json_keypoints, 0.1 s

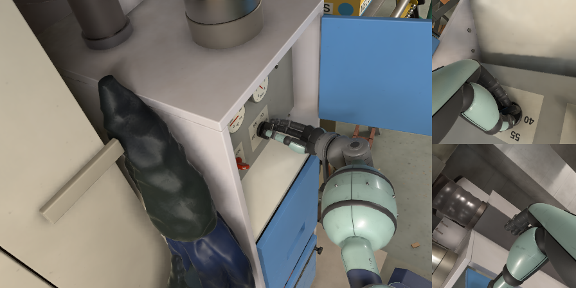R 442 -205 1510, 59 80 -7, 80 -60 -7, 96, tips 15 -12 123, 21 106 124, 4 106 125, -13 107 122. L 668 158 1272, 96 24 17, -29 69 66, 13, tips 15 -32 124, 21 -59 126, 4 -62 125, -12 -59 122. Camera 314 633 1897, 53 -44 -73, -77 -61 -19
{"right": {"points": [370.8, -301.7, 1518.3, 395.4, -170.8, 1514.2, 488.2, -239.9, 1506.2], "thumb": [14.9, -12.0, 123.1], "index": [21.1, 105.6, 124.2], "middle": [3.9, 106.3, 125.3], "ring": [-12.6, 106.7, 121.6]}, "left": {"points": [553.5, 128.7, 1252.2, 663.4, 169.3, 1283.4, 673.1, 146.2, 1261.4], "thumb": [15.0, -32.2, 124.4], "index": [20.6, -58.8, 125.9], "middle": [3.9, -62.2, 125.0], "ring": [-12.0, -59.1, 122.0]}}

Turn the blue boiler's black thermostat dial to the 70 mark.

{"right": {"points": [371.0, -301.7, 1518.1, 395.5, -170.8, 1514.1, 488.4, -239.8, 1506.2]}, "left": {"points": [553.6, 126.8, 1253.9, 664.6, 166.4, 1279.9, 671.9, 148.0, 1264.5], "thumb": [15.0, -36.2, 124.4], "index": [20.6, -51.8, 124.9], "middle": [3.9, -58.2, 125.0], "ring": [-12.0, -53.1, 122.0]}}
